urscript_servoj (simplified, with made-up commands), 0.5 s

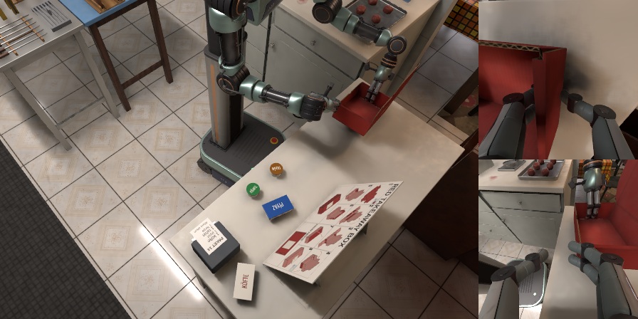R joints -2 0 107 53 -100 12, 399 -53 988, -2 78 -62, 100 1 -2, 30, tips 0 -24 145, 12 23 146, -12 23 146. L joints 19 6 69 37 -86 -98, 530 167 864, 6 -52 -85, 8 86 -51, 3, tips 0 9 142, 12 -10 144, -12 -11 145. Torso joints 852. Base. Camera 587 -953 2024, -27 41 -87, 83 56 1
right: servoj([-0.0370, -0.0043, 1.8733, 0.9184, -1.7495, 0.2165])
right: rq_move(195)
right: set_thumb([0.000, -0.024, 0.145])
right: set_index([0.012, 0.023, 0.146])
right: set_middle([-0.012, 0.023, 0.146])
left: servoj([0.3272, 0.1080, 1.1996, 0.6474, -1.4944, -1.7053])
left: rq_move(249)
left: set_thumb([0.000, 0.009, 0.142])
left: set_index([0.012, -0.010, 0.144])
left: set_middle([-0.012, -0.011, 0.145])
set_torso([0.852])
set_base([0.000, 0.000, 0.0000])

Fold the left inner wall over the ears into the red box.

right: set_index([0.012, 0.024, 0.146])
left: servoj([0.3282, 0.1077, 1.1952, 0.6542, -1.4960, -1.7051])
left: rq_move(255)
left: set_thumb([0.000, -0.012, 0.131])
left: set_index([0.012, 0.011, 0.133])
left: set_middle([-0.012, 0.011, 0.132])
